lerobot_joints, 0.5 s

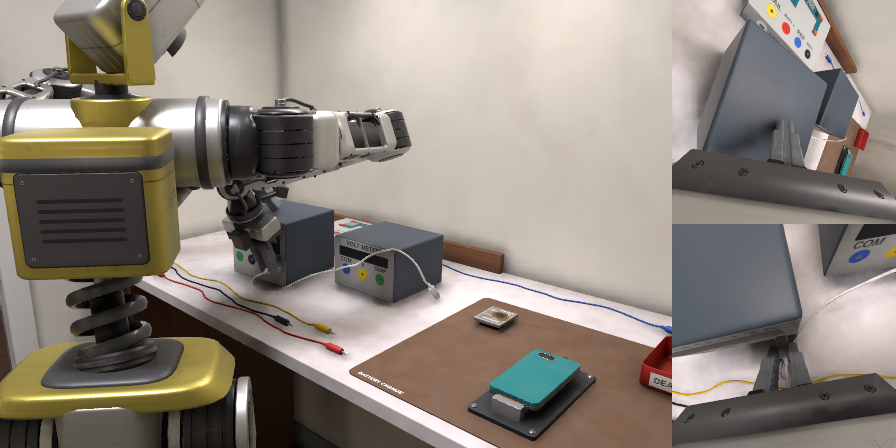R joints 87 43 -110 136 -124 95 -39, 333 -189 53, 30 -27 -91, -69 -72 -1, 15. L joints 102 -4 -109 73 -51 41 29, 434 -203 156, -5 -62 -79, -50 -67 55, 0. Torso joints 383. Base. Camera -759 -220 435, 96 -9 -26, -10 -100 0
{"right_j1.pos": 86.8, "right_j2.pos": 43.0, "right_j3.pos": -110.3, "right_j4.pos": 136.4, "right_j5.pos": -124.3, "right_j6.pos": 94.7, "right_j7.pos": -38.9, "right_grip.pos": 13, "left_j1.pos": 101.8, "left_j2.pos": -3.6, "left_j3.pos": -109.4, "left_j4.pos": 73.0, "left_j5.pos": -51.1, "left_j6.pos": 40.7, "left_j7.pos": 29.4, "left_grip.pos": 0, "t1.pos": 383.0, "forward.pos": 0.0, "left.pos": 0.0, "turn_left.pos": 0.0}

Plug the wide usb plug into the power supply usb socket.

{"right_j1.pos": 86.8, "right_j2.pos": 43.0, "right_j3.pos": -110.3, "right_j4.pos": 136.4, "right_j5.pos": -124.2, "right_j6.pos": 94.7, "right_j7.pos": -38.9, "right_grip.pos": 27, "left_j1.pos": 101.6, "left_j2.pos": -3.8, "left_j3.pos": -109.5, "left_j4.pos": 73.0, "left_j5.pos": -51.2, "left_j6.pos": 40.7, "left_j7.pos": 29.3, "left_grip.pos": 0, "t1.pos": 382.9, "forward.pos": 0.0, "left.pos": -0.2, "turn_left.pos": 0.0}
